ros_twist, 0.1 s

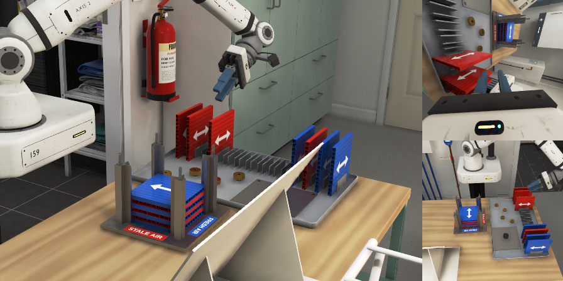R 430 358 176, -5 -85 -52, 8 -53 85, 23. Base. Camera 1181 -1059 643, -45 82 -35, 87 49 3

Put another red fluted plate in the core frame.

twist: {linear: {x: -0.035, y: 0.214, z: -0.129}, angular: {x: 0.03, y: 0.75, z: 0.54}}
gripper: {position: 0.023}
cmd_vel: {linear: {x: 0.000, y: 0.000}, angular: {z: 0.00}}
